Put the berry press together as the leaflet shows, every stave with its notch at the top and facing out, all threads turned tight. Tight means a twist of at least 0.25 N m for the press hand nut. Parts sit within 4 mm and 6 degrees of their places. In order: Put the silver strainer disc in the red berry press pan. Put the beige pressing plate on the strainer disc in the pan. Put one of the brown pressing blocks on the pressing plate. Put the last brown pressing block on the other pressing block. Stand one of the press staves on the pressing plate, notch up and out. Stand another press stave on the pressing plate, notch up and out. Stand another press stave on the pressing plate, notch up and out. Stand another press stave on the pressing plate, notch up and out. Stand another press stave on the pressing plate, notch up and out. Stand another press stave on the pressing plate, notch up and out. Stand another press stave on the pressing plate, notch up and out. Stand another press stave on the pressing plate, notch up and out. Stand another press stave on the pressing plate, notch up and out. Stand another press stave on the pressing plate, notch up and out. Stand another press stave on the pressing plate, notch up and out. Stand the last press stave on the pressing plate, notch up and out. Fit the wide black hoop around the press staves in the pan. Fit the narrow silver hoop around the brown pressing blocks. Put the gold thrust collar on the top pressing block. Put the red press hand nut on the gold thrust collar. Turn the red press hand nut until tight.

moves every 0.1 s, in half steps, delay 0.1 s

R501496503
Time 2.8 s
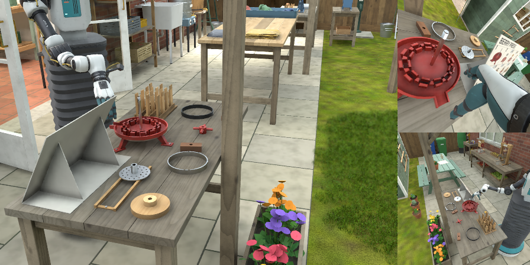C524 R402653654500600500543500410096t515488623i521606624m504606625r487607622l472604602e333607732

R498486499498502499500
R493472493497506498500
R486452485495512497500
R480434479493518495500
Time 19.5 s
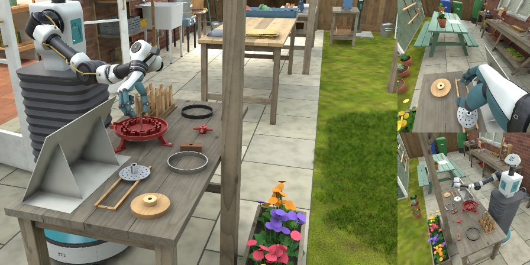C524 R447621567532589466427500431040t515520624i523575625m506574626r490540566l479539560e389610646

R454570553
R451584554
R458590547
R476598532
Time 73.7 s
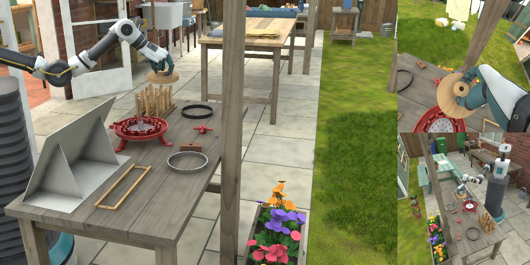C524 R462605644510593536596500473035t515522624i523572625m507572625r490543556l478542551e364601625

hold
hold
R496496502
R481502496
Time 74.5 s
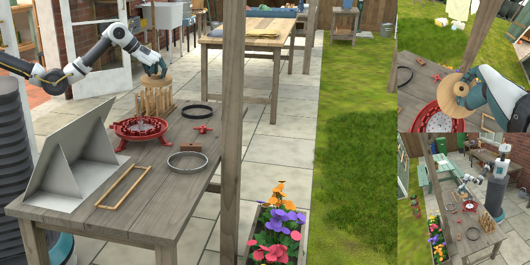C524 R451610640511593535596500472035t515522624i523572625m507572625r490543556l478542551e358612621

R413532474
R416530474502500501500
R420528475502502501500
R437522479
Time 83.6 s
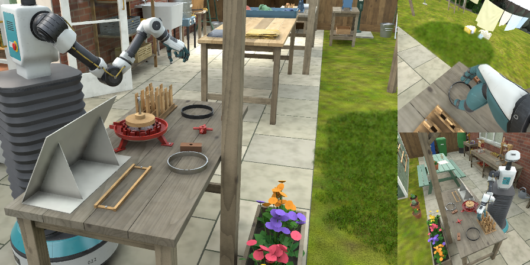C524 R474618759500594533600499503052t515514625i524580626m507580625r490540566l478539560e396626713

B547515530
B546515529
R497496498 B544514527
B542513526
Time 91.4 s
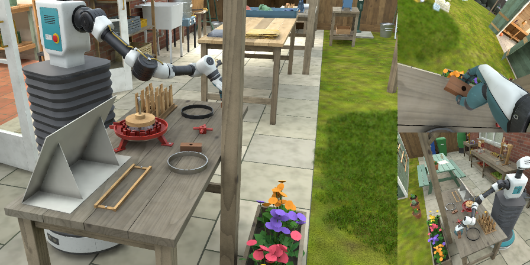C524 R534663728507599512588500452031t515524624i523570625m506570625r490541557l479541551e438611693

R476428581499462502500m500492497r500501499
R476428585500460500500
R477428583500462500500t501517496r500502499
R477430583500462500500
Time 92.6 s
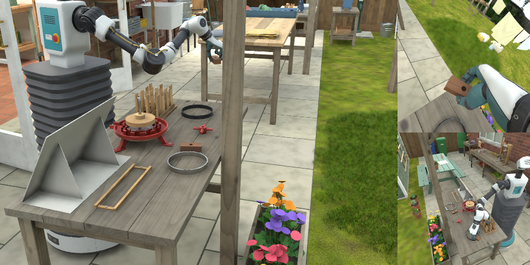C524 R520622777496599513596500529031t515524624i523570625m506570625r490543556l478542551e445611712

R476430581500462500500
R479438570500466500500
R483450554501474498500
R487468533501484498500
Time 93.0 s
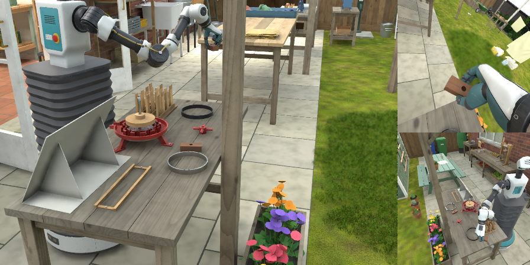C524 R516609794493599511584500554031t515524624i523570625m506570625r490543556l478542551e448608736

hold
R496494502
hold
R497496501
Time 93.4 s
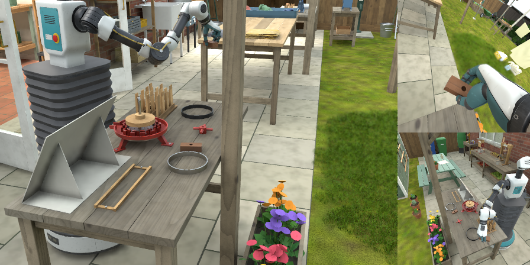C524 R515607796492599511582500557031t515524624i523570625m506570625r490543556l478542551e448608738

B499500498
B496502491
B492504480
B488506469
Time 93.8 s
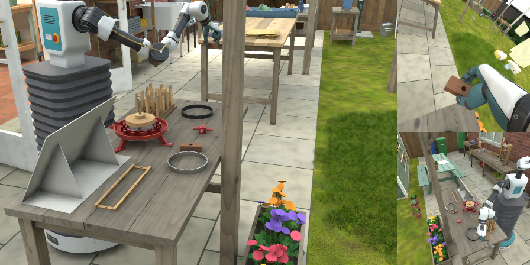C524 R515608791493599511584500554031t515524624i523570625m506570625r490543556l478542551e446608734

B484508459
B480510450
B478512442
B475514434
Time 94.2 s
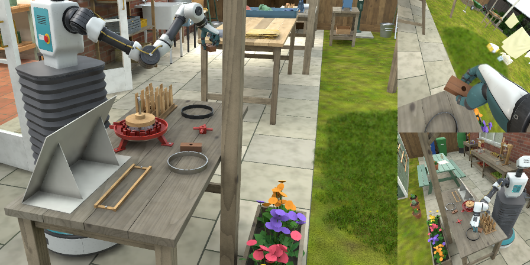C524 R511607761494599512591500542031t515524624i523570625m506570625r490543556l478542551e434608715

B473515429
B471516424
B470517421
B469517419
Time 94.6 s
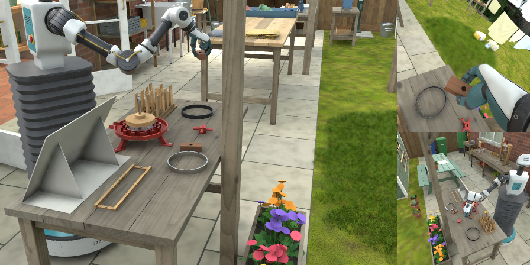C524 R496607717497599514598500520031t515524624i523570625m506570625r490543556l478542551e411608689

R496496502500500500500 B469517419
B469517419
B470516422
B472516426
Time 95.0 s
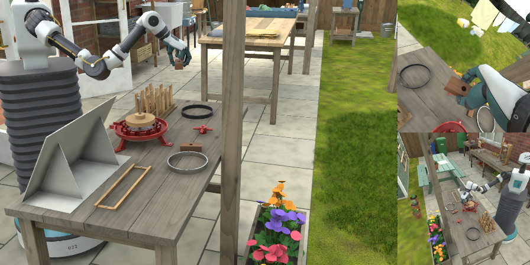C524 R470607675501599514600500497031t515524624i523570625m506570625r490543556l478542551e382608668

B474515431
B477513439
B479511446
B483508456
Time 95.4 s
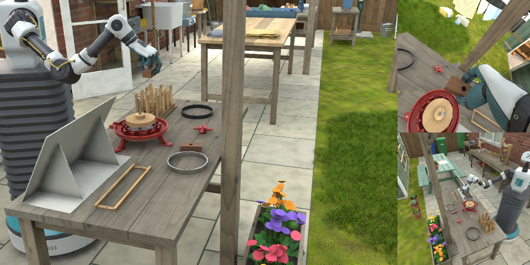C524 R442607647503599514598500478031t515524624i523570625m506570625r490543556l478542551e355608657

B486506465
B490505474
B495503486
hold
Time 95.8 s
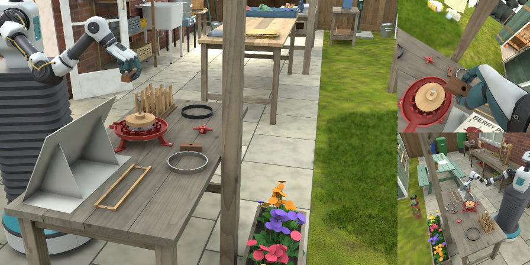C524 R429607636504599513595500470031t515524624i523570625m506570625r490543556l478542551e343608653

hold
R502498501
hold
Rt500516496
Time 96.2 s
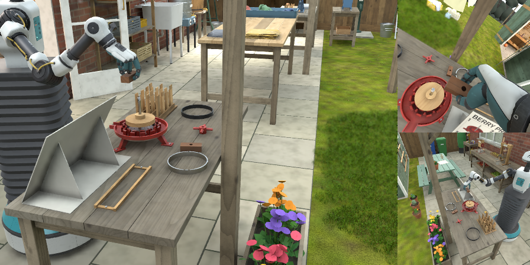C524 R430608636504599513596500470031t515524624i523570625m506570625r490543556l478542551e343608653

hold
hold
hold
R499512502
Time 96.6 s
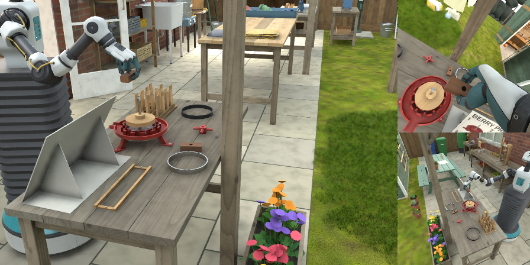C524 R430607636504599513596500470031t514524624i523570625m506570625r490543556l478542551e343608653

R496528502
R495546504
R495554504500498500500
R498550503
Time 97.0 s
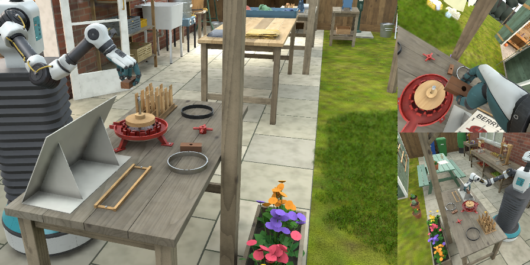C524 R430617637504599513596500471031t514524624i523570625m506570625r490543556l478542551e338612653

R499536502
R498518503
hold
hold
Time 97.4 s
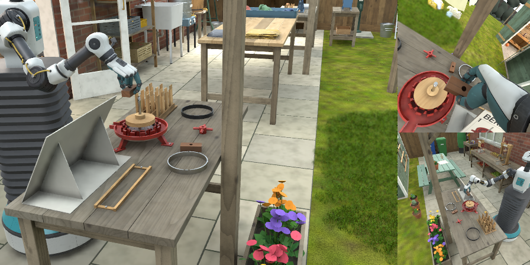C524 R430622637504599513596500471031t514524624i523570625m506570625r490543556l478542551e336614653

hold
hold
R504500522
R512504547
R519510571
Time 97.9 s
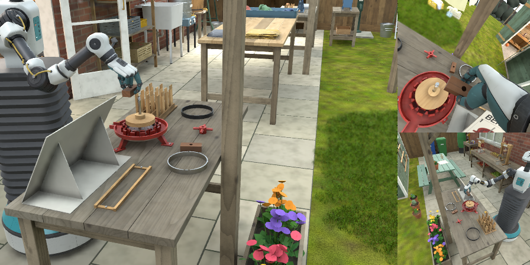C524 R430623639504599514596500471031t514524624i523570625m506570625r490543556l478542551e337615654

R522514578499502502500
R516522565
R509526540
R502526518
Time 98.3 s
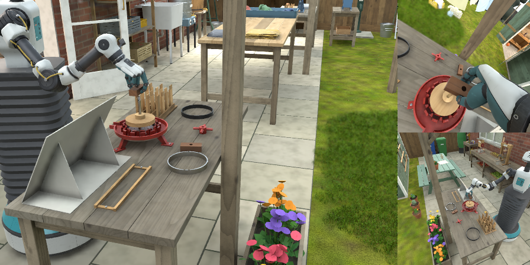C524 R435628654503599513595501470031t514524624i523570625m506570625r490543556l478542551e342621668

R498520506
R499518502
R499522502
R498538503
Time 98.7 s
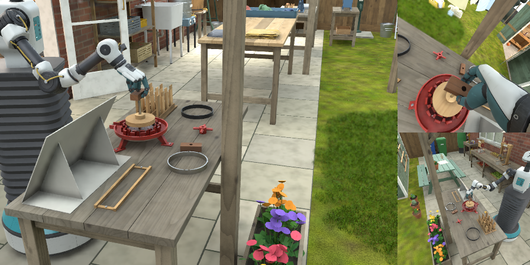C524 R435633654503599513596501470031t514524624i523570625m506570625r490543556l478542551e341623669

R498556503
R498566503
R499560502t502516496
R497544501
